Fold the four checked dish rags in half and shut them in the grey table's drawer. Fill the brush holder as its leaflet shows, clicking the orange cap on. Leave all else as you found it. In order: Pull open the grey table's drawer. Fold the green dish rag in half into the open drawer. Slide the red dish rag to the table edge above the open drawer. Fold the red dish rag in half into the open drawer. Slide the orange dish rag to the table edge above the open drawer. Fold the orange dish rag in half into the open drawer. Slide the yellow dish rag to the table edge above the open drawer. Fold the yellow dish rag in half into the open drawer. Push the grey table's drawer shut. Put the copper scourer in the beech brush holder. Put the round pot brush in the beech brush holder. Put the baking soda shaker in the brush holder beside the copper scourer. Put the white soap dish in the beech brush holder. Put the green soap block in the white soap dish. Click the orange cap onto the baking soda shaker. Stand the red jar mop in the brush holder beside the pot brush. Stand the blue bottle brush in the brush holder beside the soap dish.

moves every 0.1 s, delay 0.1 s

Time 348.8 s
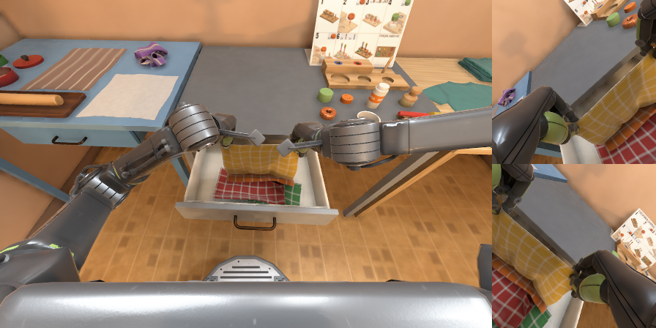C554 R536596329500599511489489599000t523562616i522574628m505540620r490543556l478542551e613531288 L488596336501599512481512403000t509459624i518452625m506455563r490457556l478458551e418590298 E500554

R500508489497501500500 L497508489497500501500
R500508490497501500500 L497508490496500500500
R500508490497501500500 L497509490496500500500
R500508490497500500500 L497509490497499501500
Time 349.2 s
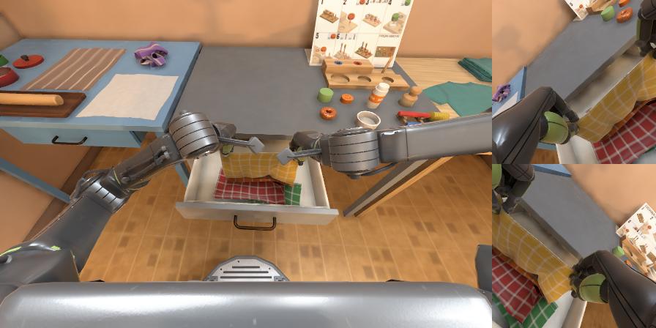C554 R536600325500600507489493599000t522562616i522574628m505540620r490543556l478542551e613532288 L488600332501600507481507402000t509459624i518452625m506455563r490457556l478458551e418592296 E500554

R501508490497500500500 L498509490498499501500
R501508490497501500500 L498509490498500500500
R501509490 L498509490498500500500
R500510491498501499500 L497509490498500500500
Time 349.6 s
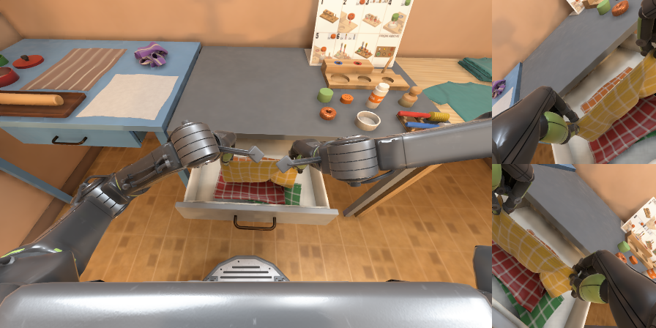C554 R536603321500600503489497599000t522562616i522574628m505540620r490543556l478542551e613534289 L488604328501600504481504402000t509459624i518452625m506455563r490457556l478458551e417595294 E500554

R500509492 L497509491498500501500
R500507493498500500500 L497508493498500501500
R501506494 L498506494498500500500
R502505495499501500500 L498505495
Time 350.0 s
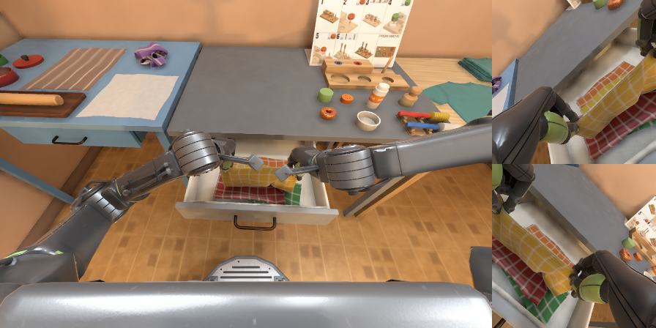C554 R536607317500600500488500599000t522562616i522574628m505540620r490543556l478542551e612537290 L488608325500600501481501402000t509459624i518452625m506455563r490457556l478458551e417597292 E500554

L498503497
hold
hold
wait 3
R500500500499500500500 L498500500
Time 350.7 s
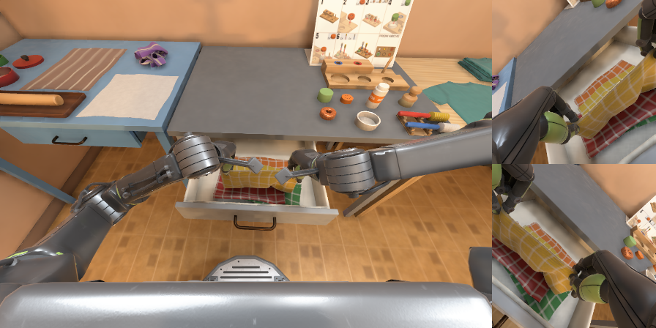C554 R536608317500600500489500599000t523562616i522574628m505540620r490543556l478542551e612537290 L488609324501600500481500402000t509459624i518452625m506455563r490457556l478458551e416598291 E500554

R500501502498501500500 L499501502499500501500
R501501503498501500500 L499502504498500501500
R501501503497501500500 L499502505498500500500
R501501503497501500500 L499502505498500500500
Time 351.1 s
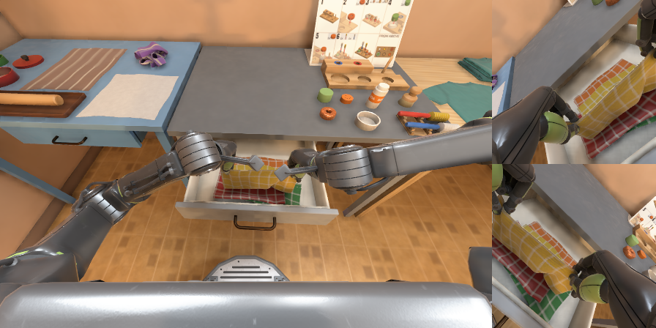C554 R536609317500600497489503599000t522562616i522574628m505540620r490543556l478542551e612537290 L488610325500600498481498402000t509459624i518452625m506455563r490457556l478458551e417598291 E500554

R500501503497501500500 L499502504498500501500
R500501504 L499502504
R501501504499500499500 L500502504499500500500
R501501504499500500500 L500502505499500500500
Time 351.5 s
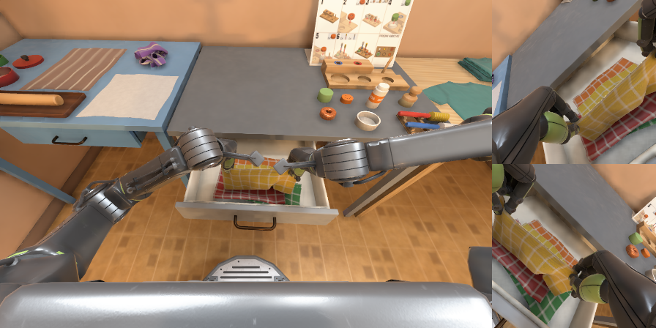C554 R536610319500600493489506599000t522562616i522574628m505540620r490543556l478542551e612537291 L488611327499600496481496402000t509459624i518452625m506455563r490457556l478458551e417598291 E500554

R500501504499500500500 L499501505499500500500
R500502503 L499501504
R500502504499501500500 L499502504499500500500
R501502504 L500502505
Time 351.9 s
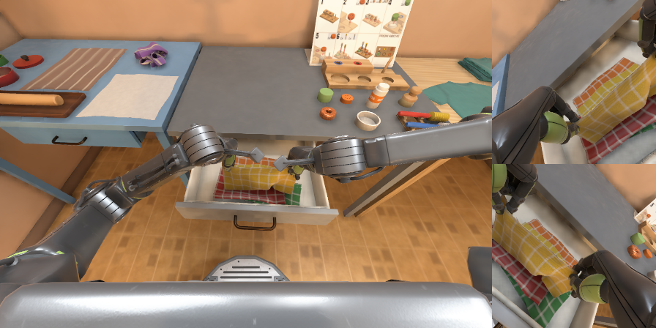C554 R536611321500600492489508599000t522562616i522574628m505540620r490543556l478542551e612537291 L488613329499600495481495402000t509459624i518452625m506455563r490457556l478458551e417598292 E500554

R501501504499500500500 L500501505
R501501504e497498501 L500501505500500500500
R500502504 L499501505499500500500
R500502504499501500500 L499501505
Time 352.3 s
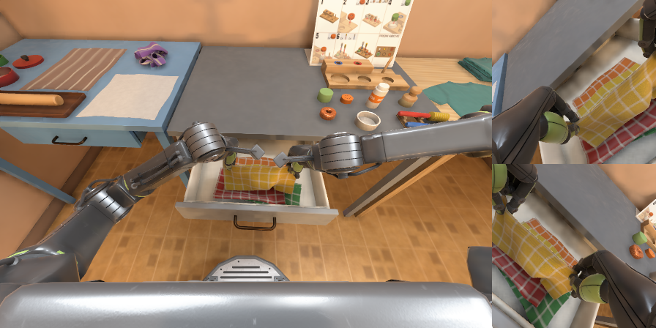C554 R536612323500600491489509599000t522562616i522574628m505540620r490543556l478542551e611537291 L489614332499600493481493402000t509459624i518452625m506455563r490457556l478458551e418598292 E500554

R500502504 L499502504
R500501504 L499502504499500500500
R500502504 L499502504
R500502503 L499502505
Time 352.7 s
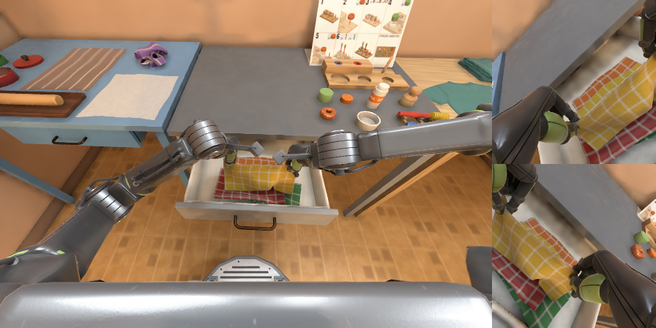C554 R536613324499599490490510599000t522562616i522574628m505540620r490543556l478542551e611538292 L489615334499600492481492402000t509459624i518452625m506455563r490457556l478458551e418598292 E500554

R500503503 L499502504
R500502503500500500500 L499502504
R500502503 L499503504
R500502503 L499503504
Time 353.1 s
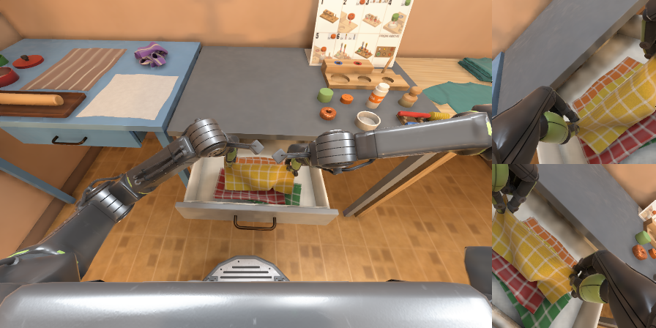C554 R536615326499599489490511599000t522562616i522574628m505540620r490543556l478542551e610538292 L489616336499600492481492402000t509459624i518452625m506455563r490457556l478458551e418597292 E500554

R500503503 L499503503
R500503503 L499503503
R500503503 L498503504e498497501
R499503503 L498503504
